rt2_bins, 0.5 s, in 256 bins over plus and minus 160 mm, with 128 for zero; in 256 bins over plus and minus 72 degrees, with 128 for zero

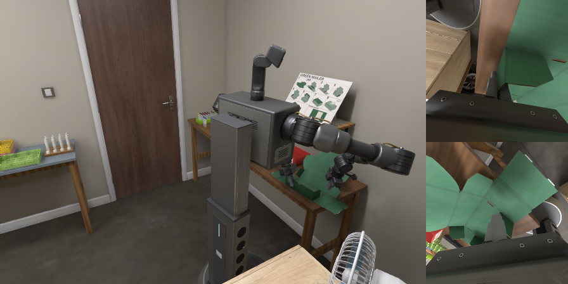R 441 -236 94, 19 30 -94, -66 -67 -34, 0. L 390 -35 31, -2 -48 -88, 99 -10 3, 3. Base. Camera -824 -777 928, 56 72 -41, 78 -62 -1

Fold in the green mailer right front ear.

0 129 125 129 129 126 127 254 128 128 128 128 128 128 252 128 128 128
